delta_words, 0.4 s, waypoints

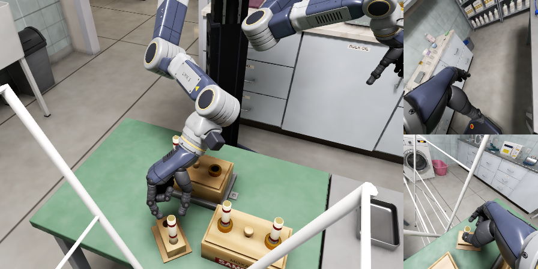R -62 537 368, 7 90 -42, -99 0 -17, 17, tips 15 25 124, 15 70 125, 7 44 74, -10 40 66, -21 39 60. L 502 427 716, -2 100 -4, -94 -3 -34, 96, tips 15 12 123, 21 -106 124, 4 -106 125, -13 -107 122, -28 -104 102. Base. Camera 682, 0 66 75, 100 -1 0

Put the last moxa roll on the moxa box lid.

R right 1 down 32 near 1 tipaway 0 open 1t500500500i500500500m500500500r500500500l500500500 L right 0 B500500500
